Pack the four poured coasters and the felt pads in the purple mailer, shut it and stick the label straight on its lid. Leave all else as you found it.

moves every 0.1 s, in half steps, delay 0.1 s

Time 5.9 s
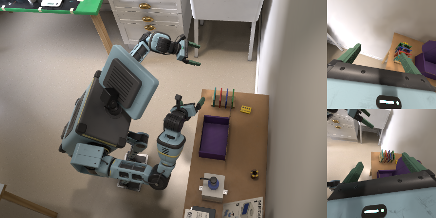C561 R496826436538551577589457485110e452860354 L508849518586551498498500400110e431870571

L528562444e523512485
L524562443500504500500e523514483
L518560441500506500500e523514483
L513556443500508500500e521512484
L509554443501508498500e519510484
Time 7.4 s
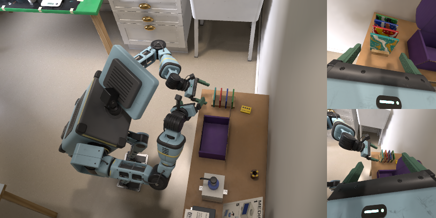C561 R496826436538551577589457485110e452860354 L515887480585550485482500402110e445877560

hold
L500502500
hold
hold
L508504501500500500494
L517508500
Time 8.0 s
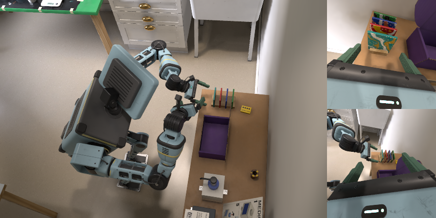C561 R496826436538551577589457485110e451860354 L515889479585550484481500402110e446877560

L528514500502498501500
L537518499
L539518498
L534516496
L525510497
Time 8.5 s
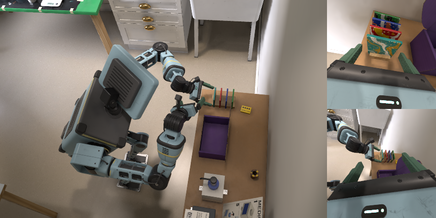C561 R496826436538551577589457485110e451860354 L523892479585550485482500402104e448879557

L516506497
L507504498
hold
L500500500
hold
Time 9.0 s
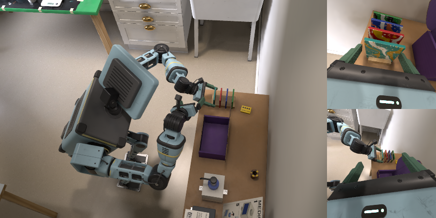C561 R496826436538551577589457485110e451860354 L527894478585550485482500402104e449881555

L500500500500498500472
L500500500
L500500500500500500500
hold
hold
hold
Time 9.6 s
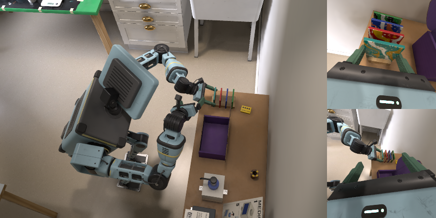C561 R496826436538551577589457485110e451860354 L527894478585550485483500401084e449881555

R502504477500508504500 L500486500
R506510451502518511500 L500470500
R509516420504530519500 L493450497506504500500e509474504
R512520400504538523500 L482436496515510499500e511464504
R514522390503542525500 L470428489530522501500e515456499
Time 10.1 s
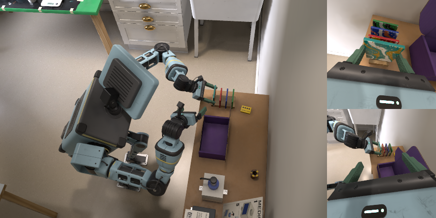C561 R497829423545554571589467469110e450862348 L526886478585551485481504402084e450878555

R512522389503542527500 L463432480544532502500e522452491
R512522389503542527500 L474448460558542500500e535456475
R513522387503542525500 L490464443566550499500e547460456
R513524387503542525500 L499474434570552501500e551460444
R511524393503540525500 L502478432570554501500e549456437
